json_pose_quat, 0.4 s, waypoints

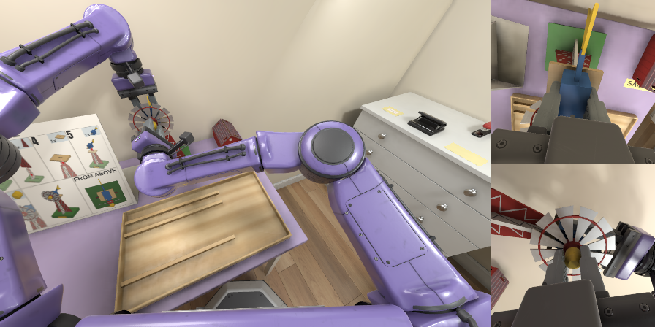R 538 260 229, 92 39 -1, -18 45 88, 21. L 605 288 230, 0 -1 -100, 39 -92 0, 33. Base. Camera 129 -2 516, 67 -2 -74, -3 -100 0
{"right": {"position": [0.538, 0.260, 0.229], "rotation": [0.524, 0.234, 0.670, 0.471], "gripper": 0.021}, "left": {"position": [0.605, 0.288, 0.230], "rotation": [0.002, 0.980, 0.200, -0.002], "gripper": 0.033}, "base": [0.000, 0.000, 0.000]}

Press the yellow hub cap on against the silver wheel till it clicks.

{"right": {"gripper": 0.000}, "left": {"position": [0.605, 0.288, 0.229], "rotation": [0.003, 0.980, 0.200, -0.003], "gripper": 0.023}}
